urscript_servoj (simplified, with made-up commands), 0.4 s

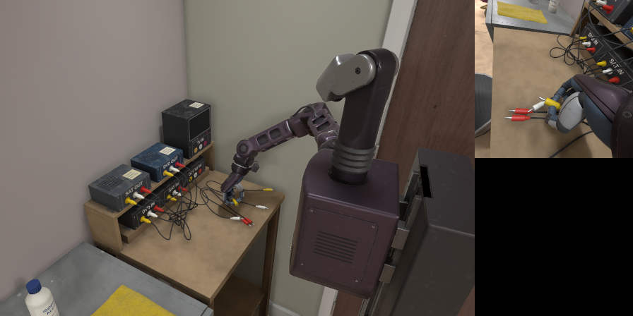R joints 79 75 -114 86 125 -44 -45, 393 -355 854, -34 10 -94, 75 62 -21, 0, tips 14 29 89, 16 47 91, 6 37 53, -8 34 49, -18 33 44. Torso joints 709. Base. Camera 56 538 1619, 30 -80 -51, -93 -37 3
servoj([1.3731, 1.3117, -1.9850, 1.4930, 2.1865, -0.7699, -0.7829])
rq_move(254)
set_thumb([0.014, 0.029, 0.089])
set_index([0.016, 0.047, 0.091])
set_middle([0.006, 0.037, 0.053])
set_ring([-0.008, 0.034, 0.049])
set_little([-0.018, 0.033, 0.044])
set_torso([0.709])
set_base([0.000, 0.000, 0.0000])

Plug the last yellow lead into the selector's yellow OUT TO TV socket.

servoj([1.4742, 1.3130, -2.1122, 1.5192, 1.8272, -0.4807, 0.2871])
rq_move(255)
set_thumb([0.016, 0.040, 0.084])
set_index([0.018, 0.036, 0.085])
set_ring([-0.009, 0.034, 0.048])
set_little([-0.018, 0.034, 0.043])
set_torso([0.713])
